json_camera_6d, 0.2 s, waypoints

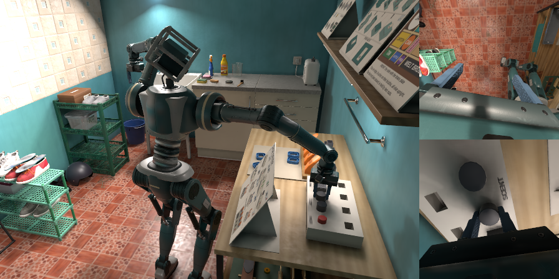R 492 247 1294, 3 90 43, -92 -14 36, 40. L -461 -365 1870, 2 90 43, 87 19 -45, 110. Base. Camera 870, -3 -90 -43
{"right": {"position": [0.492, 0.247, 1.294], "rotation": [-0.388, 0.406, -0.827, -0.921, -0.144, 0.362], "gripper": 0.040}, "left": {"position": [-0.461, -0.365, 1.870], "rotation": [0.487, -0.384, 0.785, 0.873, 0.192, -0.448], "gripper": 0.110}, "base": [0.000, 0.000, 0.000]}

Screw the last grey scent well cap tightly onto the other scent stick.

{"right": {"position": [0.480, 0.246, 1.296], "rotation": [-0.381, 0.406, -0.831, -0.924, -0.144, 0.353], "gripper": 0.001}, "left": {"position": [-0.463, -0.364, 1.871], "rotation": [0.487, -0.384, 0.784, 0.873, 0.190, -0.449], "gripper": 0.110}, "base": [0.000, 0.000, 0.000]}
